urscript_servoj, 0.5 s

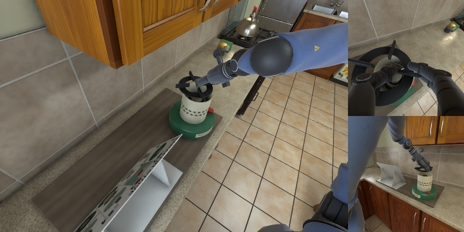R joints 159 31 -128 120 -78 11 -89, 715 -254 294, 58 -30 -75, -33 -94 12, 38, tips 0 -31 176, 15 13 172, -15 46 179. Torso joints 435. Camera 371 279 739, 46 -47 -75, -64 -76 8
servoj([2.7752, 0.5325, -2.2257, 2.0972, -1.3532, 0.1856, -1.5517])
rq_move(191)
set_thumb([0.000, -0.031, 0.176])
set_index([0.015, 0.013, 0.172])
set_middle([-0.015, 0.046, 0.179])
set_torso([0.435])

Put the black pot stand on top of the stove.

servoj([2.7861, 0.5430, -2.2540, 2.1174, -1.3692, 0.1642, -1.5237])
rq_move(214)
set_thumb([0.000, -0.012, 0.170])
set_index([0.015, 0.015, 0.173])
set_middle([-0.015, 0.014, 0.171])
